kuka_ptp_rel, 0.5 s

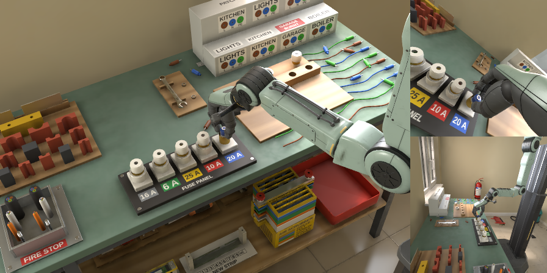R joints -17 -7 101 -12 -59 20, 519 112 74, 0 0 -100, 100 -1 0, 15, tips 19 38 149, 31 73 150, 7 72 150, -13 51 67. Torso joints 832. Base. Camera -283 536 975, 64 -29 -71, -47 -88 -6

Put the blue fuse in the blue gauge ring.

PTP_REL {A1 0.01, A2 0.06, A3 1.34, A4 0.17, A5 -1.36, A6 -0.35}
GRIP(28.4)
SET_thumb({thumb_x -0.2, thumb_y -8.0, thumb_z 0.2})
SET_index({index_x 0.3, index_y 7.9, index_z 0.3})
SET_middle({middle_x -0.1, middle_y 9.4, middle_z 0.0})
SET_ring({ring_x 0.0, ring_y -0.2, ring_z 2.5})
